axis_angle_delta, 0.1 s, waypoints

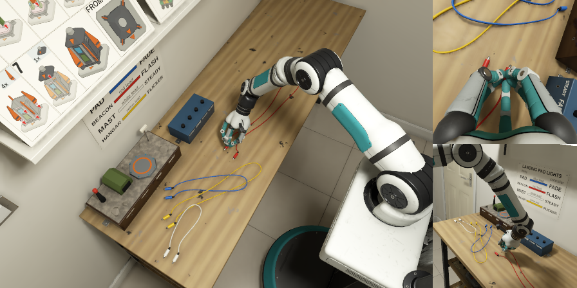R 631 -123 56, 8 56 -83, 90 -39 -18, 8, tips 0 -11 146, 11 -4 146, 7 9 146, -6 12 147, -11 -6 146. Base. Camera 265 502 1190, 31 -44 -84, -85 -52 -4

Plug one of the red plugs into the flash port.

position: 0.3 -0.4 1.5; rotation: 0.00 0.01 -1.00 6.0; gripper: 0.0; thumb: 0.0 0.3 -0.1; index: -0.4 0.2 -0.3; middle: -0.3 -0.4 -0.3; ring: 0.1 -0.7 -0.4; little: 0.4 0.4 -0.3
base: 0.0 0.0 0.0
